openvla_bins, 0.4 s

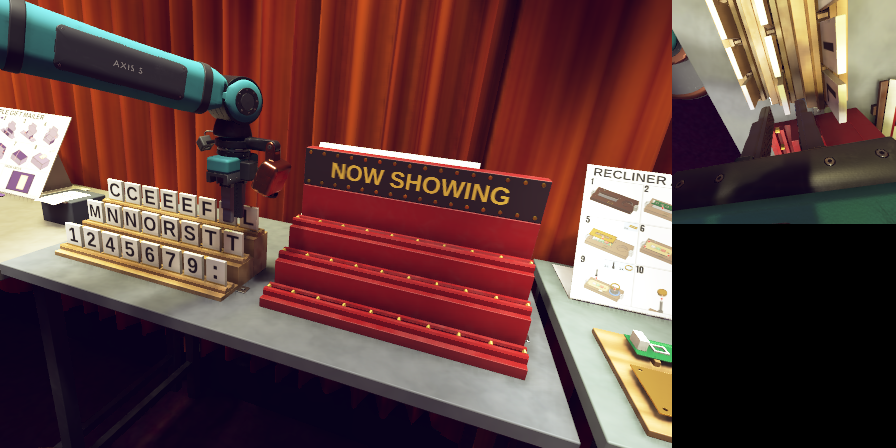R -210 -21 779, -9 94 32, 33 -28 90, 26. Camera 400, 9 -94 -32

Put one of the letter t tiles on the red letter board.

126 156 137 128 128 128 60
